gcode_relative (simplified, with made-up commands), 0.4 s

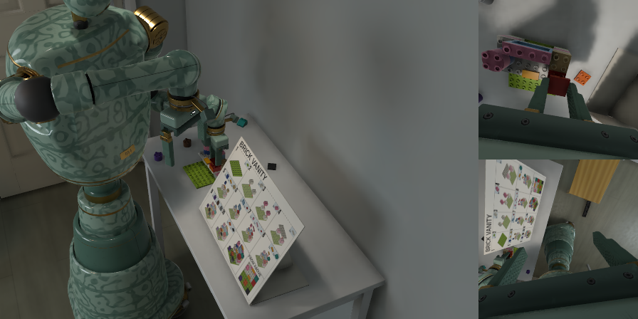R 465 -103 512, 0 0 -100, 0 -100 0, 110. L 246 304 102, 0 0 -100, 88 -47 0, 31. Base. Camera 1122 -869 1302, -43 64 -63, 83 56 2

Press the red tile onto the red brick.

T2 G91 G1 X-2.1 Y1.5 Z-3.4 A0.0 B0.0 C-0.5 S0.2
